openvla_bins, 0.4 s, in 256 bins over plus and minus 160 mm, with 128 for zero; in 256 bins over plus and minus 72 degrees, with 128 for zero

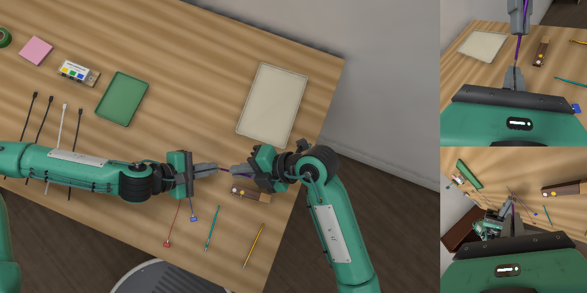R 40 60 813, -75 10 65, 51 71 48, 5. L -20 56 872, 80 -12 59, 2 99 17, 4. Camera 927, 0 -26 -96

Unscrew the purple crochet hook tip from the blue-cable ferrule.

126 127 126 178 137 62 0 128 128 128 128 128 128 0
